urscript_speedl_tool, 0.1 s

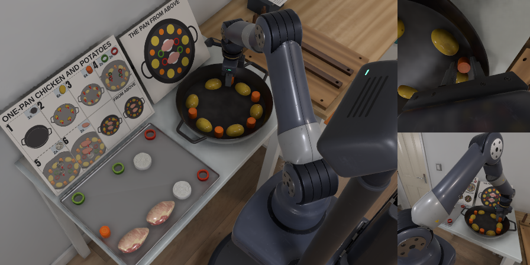R 120 1187 1031, 0 100 0, 19 0 98, 35. Base. Camera 2072, 1 83 56, 100 -1 0

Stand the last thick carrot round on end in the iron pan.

speedl(in_tool([0.002, -0.013, -0.002, 0.00, 0.00, 0.00]), a=5)
rq_move(174)
set_base([0.000, 0.000, 0.00])
